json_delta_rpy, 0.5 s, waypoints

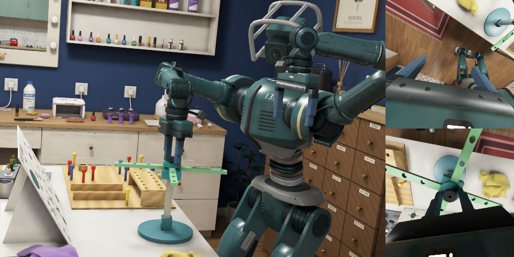R 475 52 239, 0 0 -100, -12 99 0, 39. L 297 349 418, 0 0 -100, 0 -100 0, 110. Base. Camera 1264 1336 603, -54 -82 -17, -84 54 10

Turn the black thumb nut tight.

{"right": {"position": {"x": 0.6, "y": -0.8, "z": 0.3}, "rotation": {"roll": -0.3, "pitch": -0.3, "yaw": 60.7}}, "left": {"position": {"x": 0.0, "y": 0.1, "z": -0.1}}}
